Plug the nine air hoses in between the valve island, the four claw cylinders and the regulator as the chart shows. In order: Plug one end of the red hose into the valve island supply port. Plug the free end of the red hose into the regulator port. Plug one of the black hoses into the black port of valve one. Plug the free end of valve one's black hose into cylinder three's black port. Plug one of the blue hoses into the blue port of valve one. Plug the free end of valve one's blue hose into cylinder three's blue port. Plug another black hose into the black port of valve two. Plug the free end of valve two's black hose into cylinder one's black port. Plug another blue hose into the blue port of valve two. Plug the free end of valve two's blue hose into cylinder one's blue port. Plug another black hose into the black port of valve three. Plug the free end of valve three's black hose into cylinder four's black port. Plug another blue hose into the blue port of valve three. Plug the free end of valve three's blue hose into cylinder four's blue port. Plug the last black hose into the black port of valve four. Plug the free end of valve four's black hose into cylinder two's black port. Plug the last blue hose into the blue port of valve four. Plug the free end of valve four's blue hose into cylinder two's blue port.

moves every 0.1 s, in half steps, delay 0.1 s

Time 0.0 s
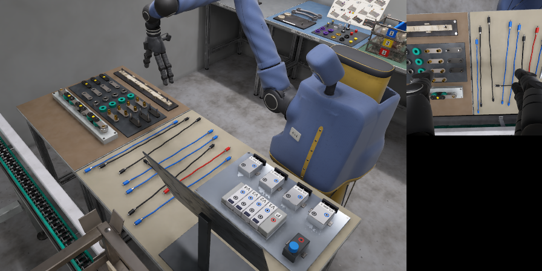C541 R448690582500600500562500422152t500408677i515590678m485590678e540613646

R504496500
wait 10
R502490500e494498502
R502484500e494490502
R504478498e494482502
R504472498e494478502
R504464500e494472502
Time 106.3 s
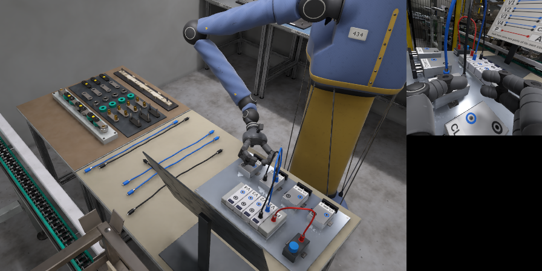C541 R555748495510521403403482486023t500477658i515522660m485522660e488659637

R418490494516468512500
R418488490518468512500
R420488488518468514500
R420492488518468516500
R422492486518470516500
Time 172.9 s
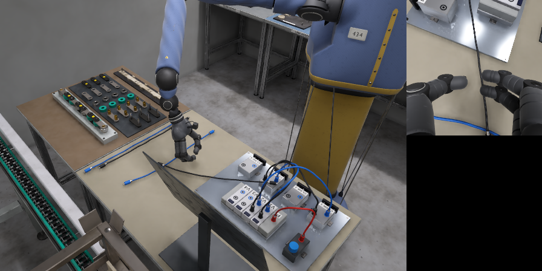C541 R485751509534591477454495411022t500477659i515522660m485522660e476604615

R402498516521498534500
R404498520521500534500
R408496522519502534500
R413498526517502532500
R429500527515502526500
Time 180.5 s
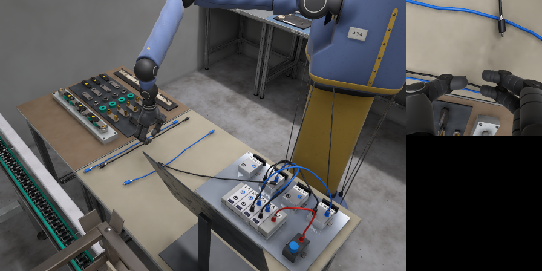C541 R440753540493600503443498418022t500477659i515522660m485522660e479619629

R515500474500496500500
R512500480500496500500
R512498480500496500500e496516482
R512496480500496500500
R512494478500496500500
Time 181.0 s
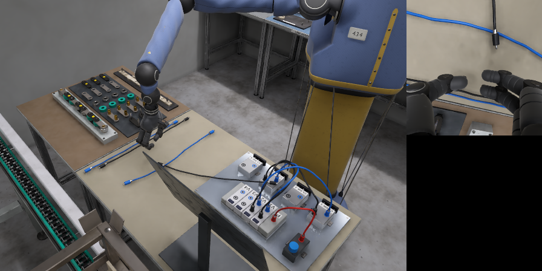C541 R443755533494600503446499416022t500477659i515522660m485522660e478624626

R512496480500496500500
R510498480500496500500
R508496482500496500500e496510480
R508494482500496500500
R508492480
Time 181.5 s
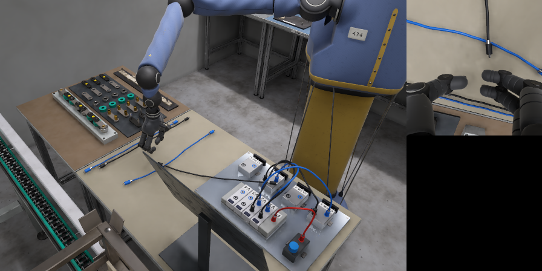C541 R446754527494600502449499414022t500477659i515522660m485522660e477627621

R510494484500498500500
R508494486500496500500
R508492486500496502500e498506486
R506492486e498504486
R506492488500498500500e498504486
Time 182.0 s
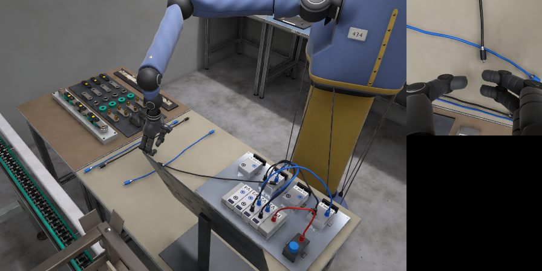C541 R447753522494600502452499412022t500477659i515522660m485522660e477628618

R506494490e498506486
R506494490500498500500
R506494492500498502500
R506494494500498502500
R504494494
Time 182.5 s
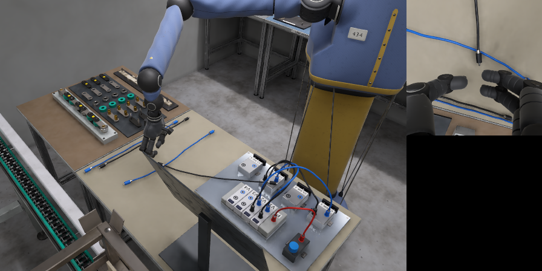C541 R448752519493600502454499411022t500477659i515522660m485522660e477629616

R504496496500498500500
R504496496
hold
hold
hold
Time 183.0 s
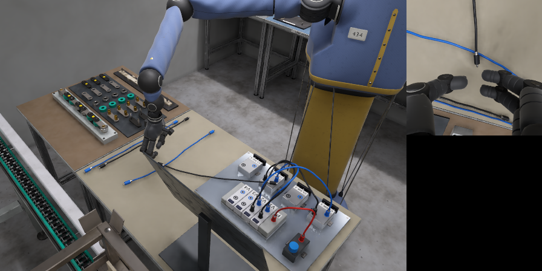C541 R448752518493600502455499411022t500477659i515522660m485522660e476629615

R516520492
R528546485
R532560481e501534468
R530560483e501530468
R518552490500500502500
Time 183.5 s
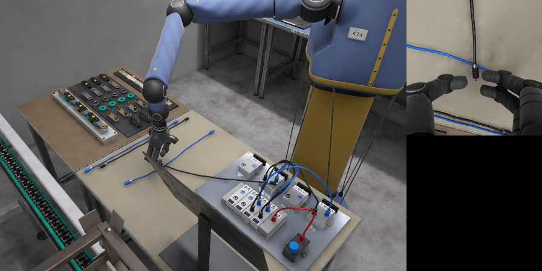C541 R454763514494600503455499411022t500477659i515522660m485522660e476634611

R508536496
R510518500
R514504498
R512500496
R508502498
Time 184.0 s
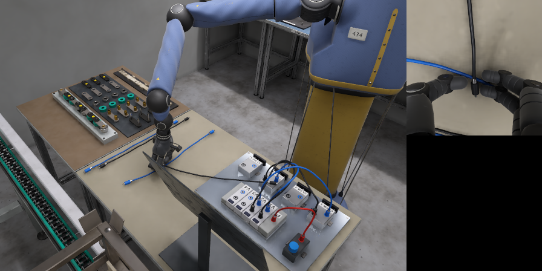C541 R456771513493600503455499411022t500477659i515522660m485522660e477638608

hold
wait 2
Ri500498500m500498500
Rt500504501i500495500m500495500
hold
Rt500499500i500495500m500499500
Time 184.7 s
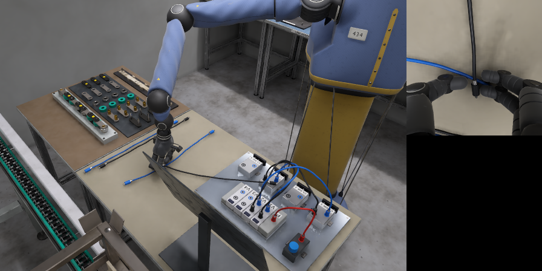C541 R456771513493600502455499411020t500477659i515519660m485521661e477638608

Ri500495500
Rt500498500i500495500
Ri500495500
Ri500495500
Ri500495500
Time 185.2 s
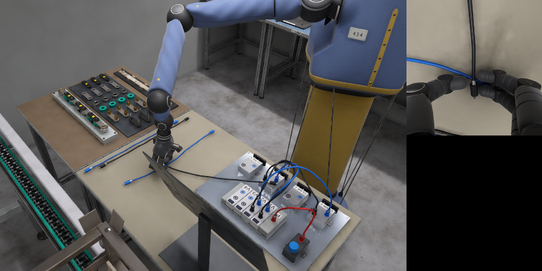C541 R456771513493600503455499411015t500477657i515512660m485519660e477638608

Ri500495500
Ri500495500
Ri500495500
Rt500506499i500497498m500497499
Rt500514495i500492494m500490496
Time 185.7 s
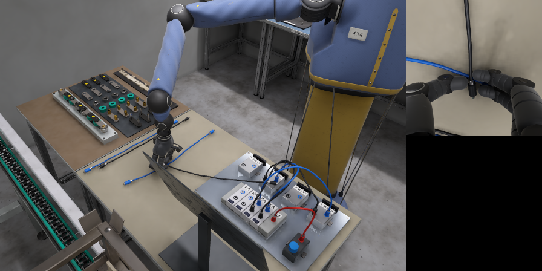C541 R456771513493600503455499411012t500477657i515505660m485519660e477638608

Rt500520490i500487491m500484493
R502498500t500518490i500486491m500485493
Rt500518490i500485491m500486493
Rt500518490m500486494
Ri500484491
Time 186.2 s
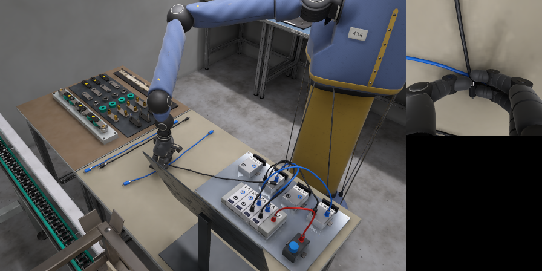C541 R457771513493600503455499411001t500484657i515503659m485513658e477638607

Rt500519489m500486493
R502492500m500485493
R502468500t500520488
R498444504t500518489i500485490m500486493
R482434514500492502500t500515491i500487492m500488494
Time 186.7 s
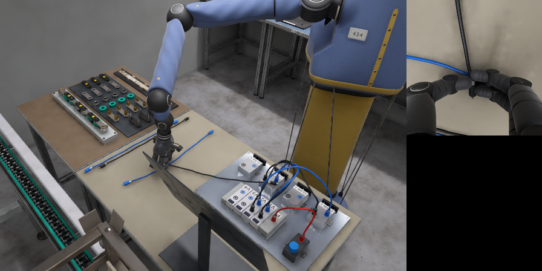C541 R457769512493600502455499411000t500485658i515503660m485512659e477637608

R472442517500484502500t500512493i500490494m500491496
R480466512t500513493i500489493m500490496
R494488506t500515491i500488491m500488494
Rt500517489i500486490m500487493
Rt500518488i500485489m500485492
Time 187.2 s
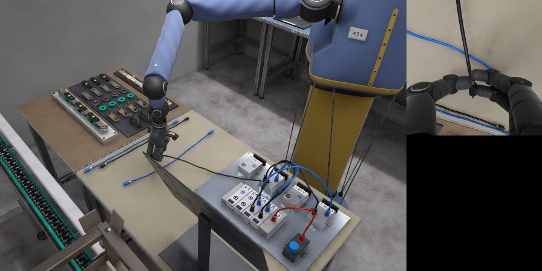C541 R452758515492600502461498408001t500485659i515503661m485513660e476632613

Rt500520487i500483488m500483491
R502494502500498500500
R486488508500492500500t500520486
R466482515500486502500
R458480519500482502500
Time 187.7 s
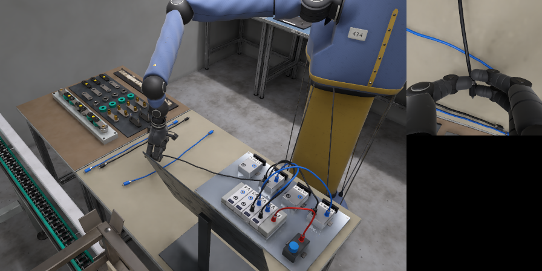C541 R449757516491600502465498406000t500485659i515503661m485513660e476631614

R456478521500482502500
R440466523500478502500t500519487i500484488m500484491
R421452524500472500500t500516490i500486491m500487493
R414442522498470500500t500514491i500488492m500489494
R416436518498470502500t500516490i500487491m500487493
